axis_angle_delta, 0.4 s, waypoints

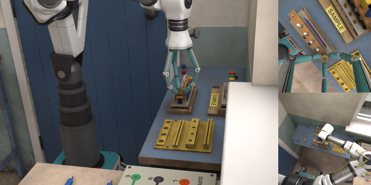R 492 -196 81, 0 0 -100, 41 -91 0, 25, tips 0 -18 198, 17 9 199, -16 10 198. Base. Camera 668 -1287 569, -25 88 -41, 97 25 -7

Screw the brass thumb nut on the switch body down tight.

position: -0.1 0.0 0.8; rotation: -0.01 0.00 1.00 33.0; gripper: 2.7; thumb: 0.0 -0.2 0.1; index: 0.1 0.1 0.0; middle: -0.1 0.1 0.1
base: 0.0 0.0 0.0
